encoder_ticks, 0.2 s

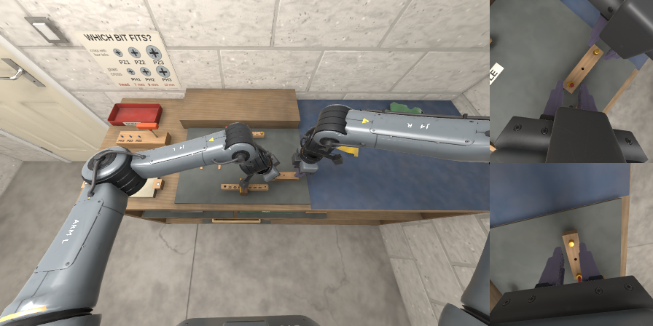R joints 110 37 -125 108 -64 9 71, 467 -220 91, -1 0 -100, -100 6 1, 28. L joints 76 12 -84 96 -66 -22 103, 465 -118 100, 21 -42 -88, -89 -45 0, 28. Torso joints 593. Base. Head -1 65. Camera 222 -2 685, 43 -1 -90, -2 -100 0
3300,2468,622,3272,1325,2148,2855,28,2914,2182,1089,3143,1292,1803,3217,28,593,0,0,2048,2033,2783

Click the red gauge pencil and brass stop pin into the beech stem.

3263,2464,609,3252,1348,2120,2824,28,2888,2166,1072,3111,1323,1780,3197,28,594,0,0,2048,2033,2783
